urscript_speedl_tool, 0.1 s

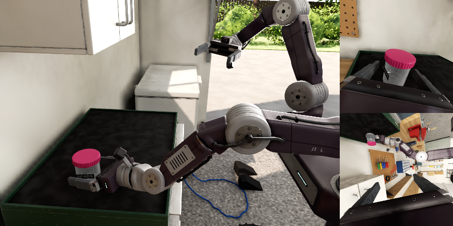R 153 159 860, -52 7 -85, 85 11 -51, 110. L -242 474 620, -85 26 45, 47 0 88, 110. Camera 515, 1 41 91, 100 -2 0

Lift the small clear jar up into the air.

speedl(in_tool([0.000, 0.000, 0.000, 0.00, 0.00, 0.00]), a=5) # right
rq_move(0) # right
speedl(in_tool([0.004, 0.001, 0.020, 0.00, 0.00, 0.00]), a=5) # left
rq_move(0) # left
